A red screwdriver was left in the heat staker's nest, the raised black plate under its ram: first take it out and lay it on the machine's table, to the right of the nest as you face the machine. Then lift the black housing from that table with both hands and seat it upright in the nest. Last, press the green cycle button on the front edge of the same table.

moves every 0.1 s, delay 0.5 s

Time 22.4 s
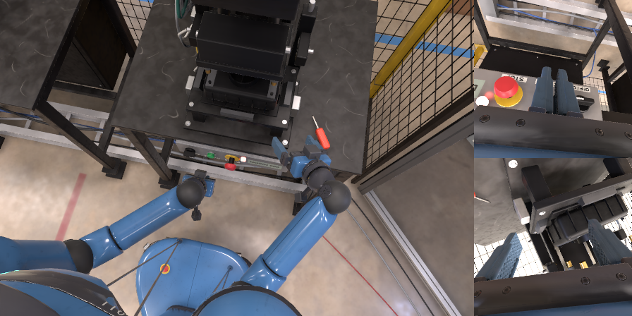C572 R539715328472554579405473485093e505707225 L474774316509590542402500521016e403707248

hold
hold
hold
hold
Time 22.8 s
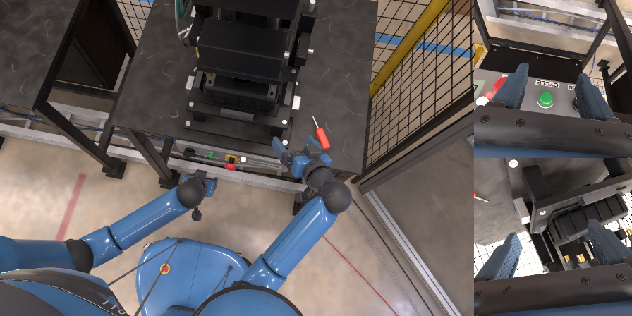C572 R539715328472554579405473485093e505707225 L474774316509590542402500521073e403707248

hold
hold
hold
hold
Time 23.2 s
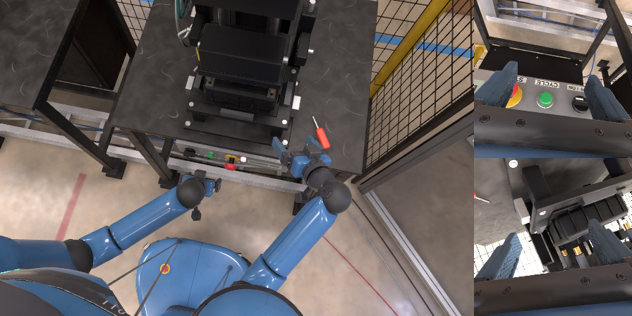C572 R539715328472554579405473485093e505707225 L474774316509590542402500521094e402707248

hold
hold
hold
hold
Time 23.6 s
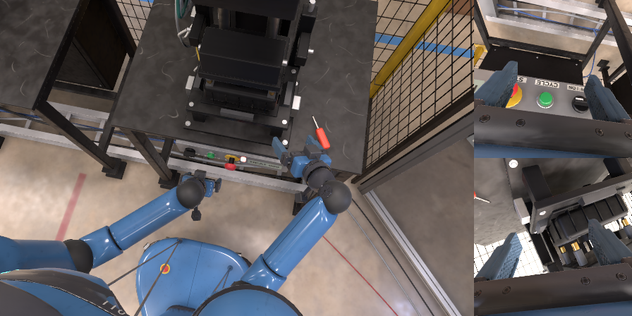C572 R539715328472554579405473485093e505707225 L474774316509590542402500521094e402707248

hold
hold
hold
hold
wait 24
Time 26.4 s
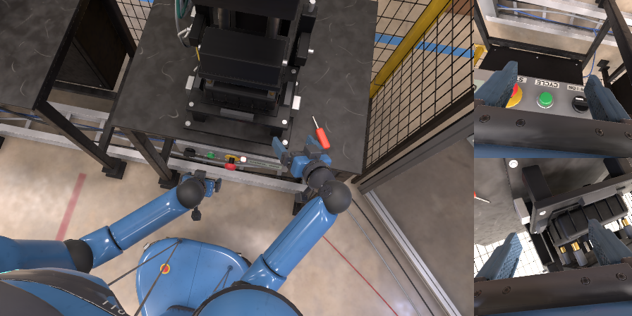C572 R539715328472554579405473485093e505707225 L474774316509590542402500521094e402707248

hold
hold
hold
hold
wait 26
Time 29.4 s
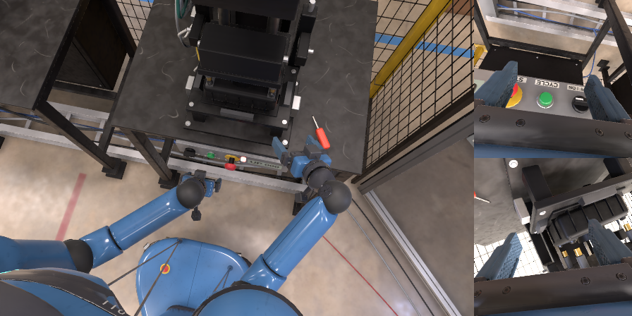C572 R539715328472554579405473485093e505707225 L474774316509590542402500521094e402707248

hold
hold
hold
hold
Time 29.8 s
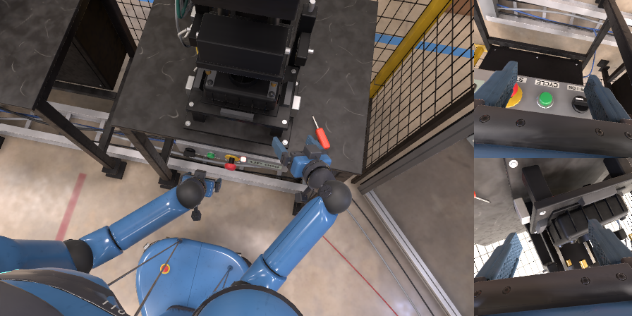C572 R539715328472554579405473485093e505707225 L474774316509590542402500521094e402707248

hold
hold
hold
hold
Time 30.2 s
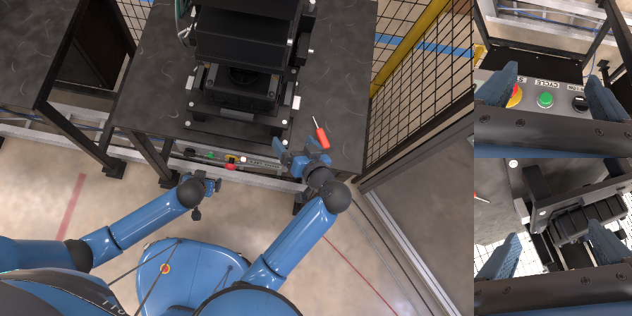C572 R539715328472554579405473485093e505707225 L474774316509590542402500521094e402707248

hold
hold
hold
hold
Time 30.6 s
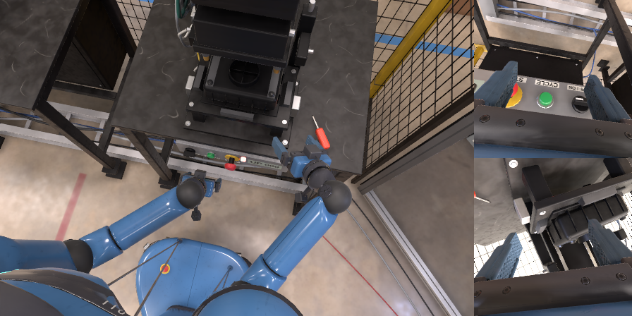C572 R539715328472554579405473485093e505707225 L474774316509590542402500521094e402707248

hold
hold
hold
hold
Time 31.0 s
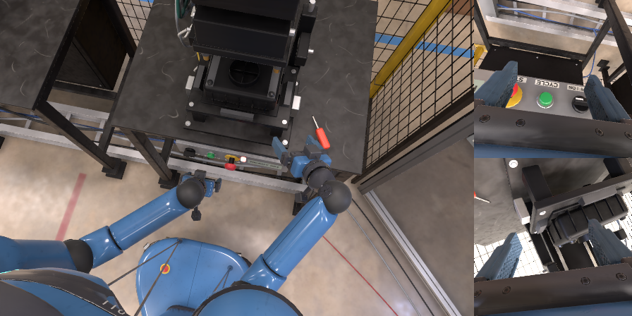C572 R539715328472554579405473485093e505707225 L474774316509590542402500521094e402707248

hold
hold
hold
hold
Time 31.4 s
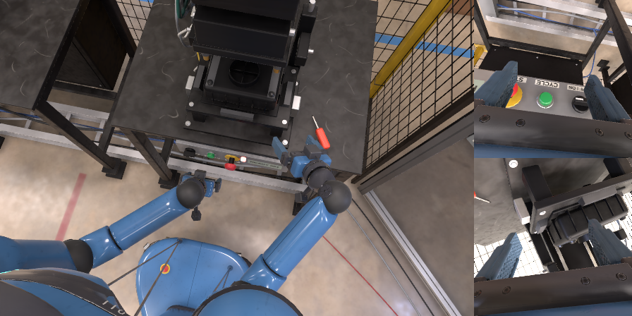C572 R539715328472554579405473485093e505707225 L474774316509590542402500521094e402707248

done
